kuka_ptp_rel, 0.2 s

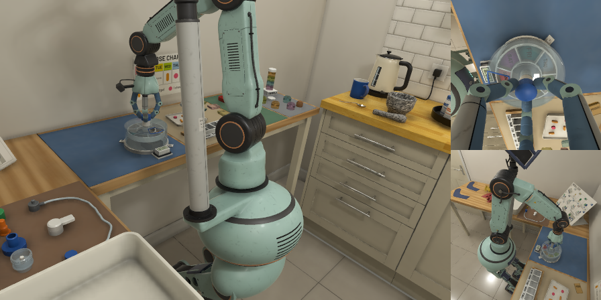R joints -18 -4 122 -4 52 54, 324 104 112, 0 0 -100, 82 -57 0, 27, tips 0 -21 146, 19 10 146, -18 12 146. Torso joints 196. Base. Camera -640 678 582, 62 -63 -47, -68 -73 10

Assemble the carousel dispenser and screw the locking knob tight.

PTP_REL {A1 -0.07, A2 0.02, A3 -0.01, A4 -0.06, A5 -0.17, A6 25.38}
GRIP(12.5)
SET_index({index_x -1.0, index_y 0.2, index_z 0.2})
SET_middle({middle_x -1.2, middle_y -1.1, middle_z 0.0})
